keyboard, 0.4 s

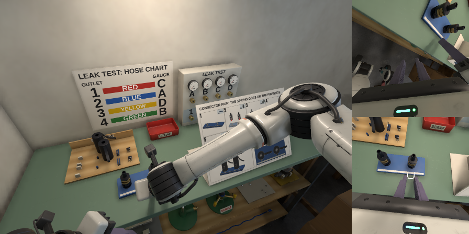R -62 512 326, -16 86 49, 95 0 31, 24. L -128 518 167, 38 86 35, 45 -50 74, 35. Base. Camera 553, 0 56 83, 100 0 0

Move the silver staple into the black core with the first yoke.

R> a6 f7 w12 x6 L> s1
